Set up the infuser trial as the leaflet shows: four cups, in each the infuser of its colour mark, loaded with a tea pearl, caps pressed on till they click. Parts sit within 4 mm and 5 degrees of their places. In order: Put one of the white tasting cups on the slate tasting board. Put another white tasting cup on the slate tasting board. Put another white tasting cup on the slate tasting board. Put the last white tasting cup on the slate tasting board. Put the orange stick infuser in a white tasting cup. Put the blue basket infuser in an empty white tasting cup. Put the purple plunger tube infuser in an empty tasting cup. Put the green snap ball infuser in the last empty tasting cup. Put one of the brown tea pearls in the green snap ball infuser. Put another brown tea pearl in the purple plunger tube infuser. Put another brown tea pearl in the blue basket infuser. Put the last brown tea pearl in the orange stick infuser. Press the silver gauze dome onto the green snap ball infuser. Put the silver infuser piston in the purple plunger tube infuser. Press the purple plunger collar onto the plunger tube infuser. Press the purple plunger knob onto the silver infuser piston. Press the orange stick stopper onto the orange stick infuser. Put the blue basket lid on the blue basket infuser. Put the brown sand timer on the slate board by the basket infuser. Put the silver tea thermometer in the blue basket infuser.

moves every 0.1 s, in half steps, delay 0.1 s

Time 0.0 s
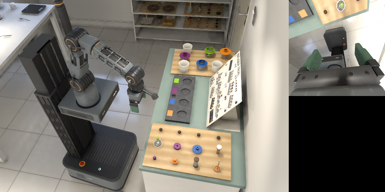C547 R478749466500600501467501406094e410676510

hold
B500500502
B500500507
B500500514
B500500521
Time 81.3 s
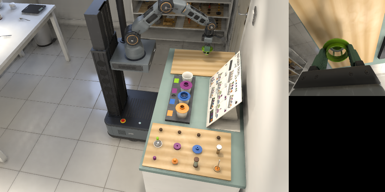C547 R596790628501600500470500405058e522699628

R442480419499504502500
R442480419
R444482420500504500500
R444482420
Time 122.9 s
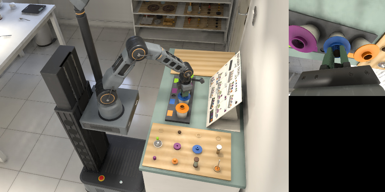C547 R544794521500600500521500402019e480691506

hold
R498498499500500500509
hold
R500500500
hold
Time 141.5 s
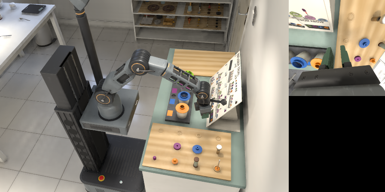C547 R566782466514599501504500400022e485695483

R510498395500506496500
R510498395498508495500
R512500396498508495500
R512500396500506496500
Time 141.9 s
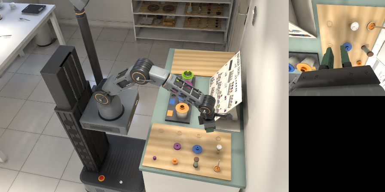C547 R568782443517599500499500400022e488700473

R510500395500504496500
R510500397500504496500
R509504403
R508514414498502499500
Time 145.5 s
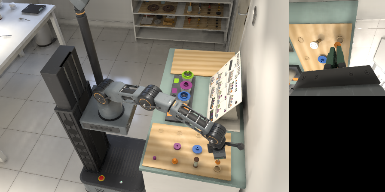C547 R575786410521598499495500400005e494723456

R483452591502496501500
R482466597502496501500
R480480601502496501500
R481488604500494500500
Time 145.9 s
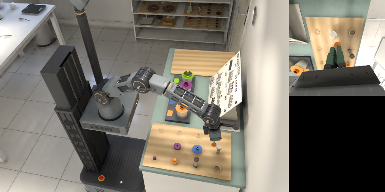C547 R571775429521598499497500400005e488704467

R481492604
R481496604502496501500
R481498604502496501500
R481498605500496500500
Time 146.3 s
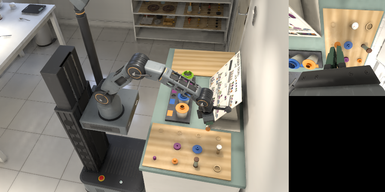C547 R567773452521598500501500400005e482693478

R479498605500494500500
R480498603
R481498604502496501500
R481496604502496501500
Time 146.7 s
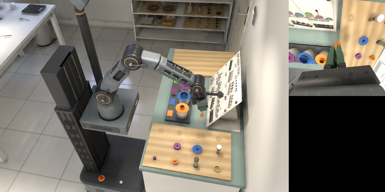C547 R563773472522598500504499400005e477687488

R481498604502496501500
R481498604500494500500
R481498604500494500500
R481498604
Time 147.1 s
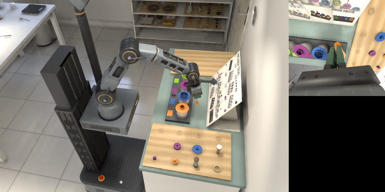C547 R559773495521598501507500400005e473685496

R480498603502496501500
R479498605
R481498604500496500500
R482500602500496500500
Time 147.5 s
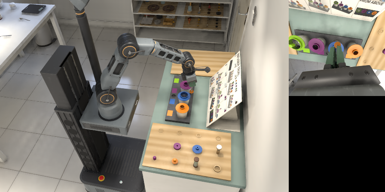C547 R554772518521598502510500401005e471684504

R483506591
R485512577
R490524555
R495530531
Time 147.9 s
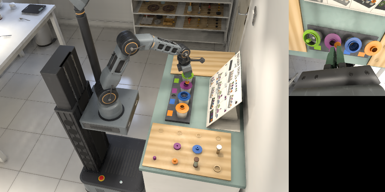C547 R550773539521598502512499401005e471685511

R497522512
hold
hold
hold
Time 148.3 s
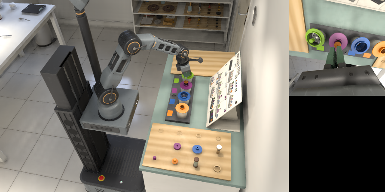C547 R549778546521598502512500401005e472687513

hold
R501508498
R502516496
R502528496
R501538498
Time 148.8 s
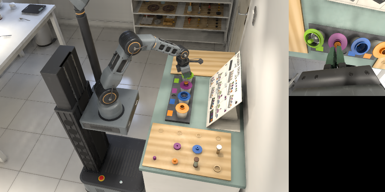C547 R549780545521598502512500401005e473687514

R500542500
R500542500
R500538500
R498532499
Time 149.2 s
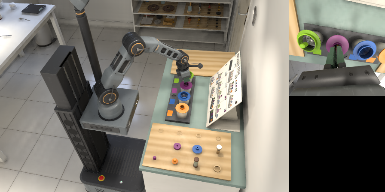C547 R550789545521598502512499401005e477690515

R500516500
R500504500
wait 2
R500500500500498500517
hold
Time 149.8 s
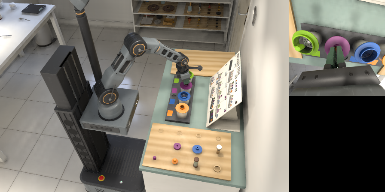C547 R549792545521598502512500401005e478692516

hold
hold
hold
hold
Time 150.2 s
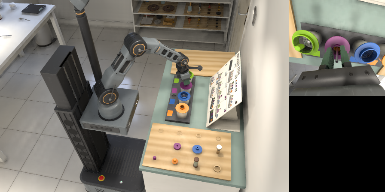C547 R549792545521598502513500401022e478692516

R500482500
R500452500
R498428490
R494420475500502500500
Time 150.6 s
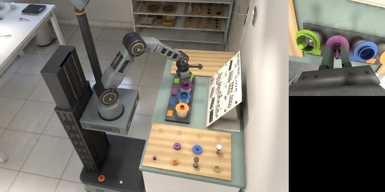C547 R550788545521598502513500401022e476690515

R486440448499502502531
R480480418500502504500
R478512400500504504500
R477524395499504506500
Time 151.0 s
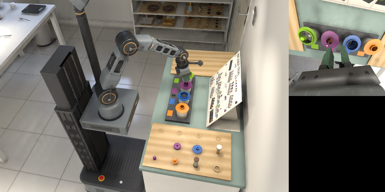C547 R547776537520598502512500401022e469684508

R476526399499506508500
R476526399499506506500
R475526396499506506500
R475526396497506507500
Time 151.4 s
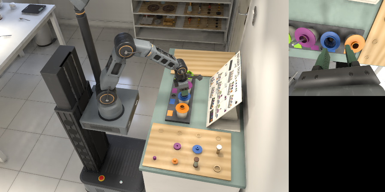C547 R541781511515599502507501400050e467682500

R475528396497506507500
R475528396499506508500
R477526397499506508500
R476526399499506508500
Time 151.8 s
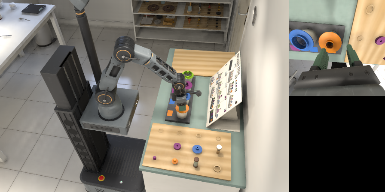C547 R536787488510599500503500400053e468682492

R474526398499506506500
R475526396499506506500
R475528396499506508500
R477528397499506508500
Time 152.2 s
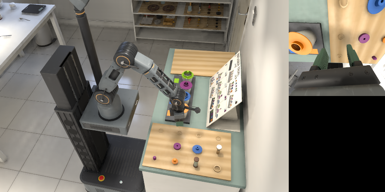C547 R530793466505600500498501400053e470684483

R479536405
R481546417498502504500
R485554441498502504500
R495556467
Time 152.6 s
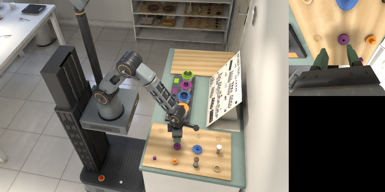C547 R525801446501600500495500400053e474689473

R499544488
hold
R500504500
hold
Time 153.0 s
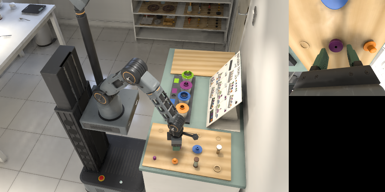C547 R524810441500600500495500400053e479694468

hold
hold
R509506500
R517516501
R513526501
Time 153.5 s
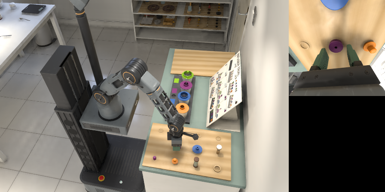C547 R525810441500600500495500400053e479695468

R504528500
R500518500
hold
hold
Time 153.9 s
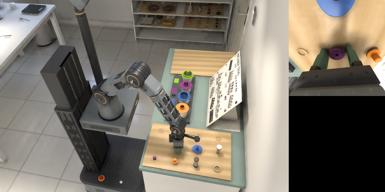C547 R527815441500600500495500400053e483698467

R500500500500500500479
hold
hold
hold
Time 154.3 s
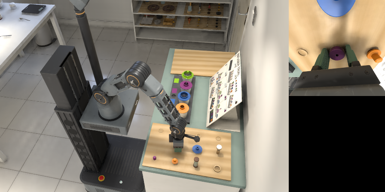C547 R527815441500600500495500400043e483698467

hold
hold
R500498500500500500491
hold
hold
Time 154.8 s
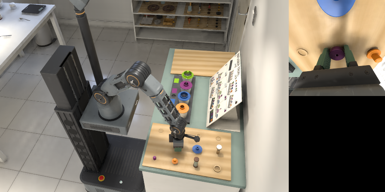C547 R527815441500600500495500400040e483698467

hold
R501474503
R502448510
R506432531
R512428551500498500500
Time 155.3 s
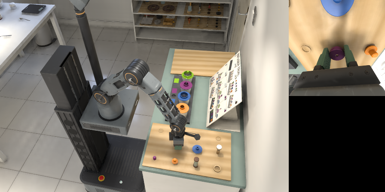C547 R527810442500600500495500400039e480695469

R516436571500496500500
R519448583502494501500
R520462592502494501500
R521470595500496500500
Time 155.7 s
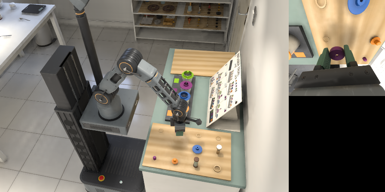C547 R530797455500600499497499400039e474687479

R522472598500494500500
R522472598502494501500
R522474598502494501500
R523474598
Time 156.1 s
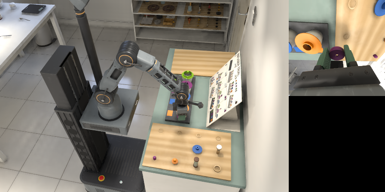C547 R535789478500600499502499400039e472684489

R523474598501496498500
R522474598501494498500
R522474598502494501500
R522474596502494501500
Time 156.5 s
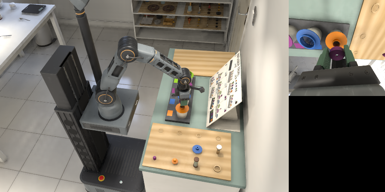C547 R539783499500600499505499400039e471684497

R522474596502494501500
R522474598501494498500
R522474598501496498500
R521474593500496500500
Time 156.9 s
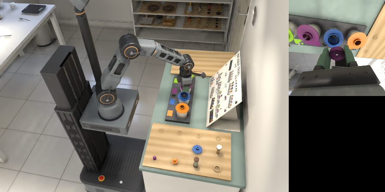C547 R544777521500600499510499400039e473685504

R518478585
R516486575502498501500
R512498556
R509508537
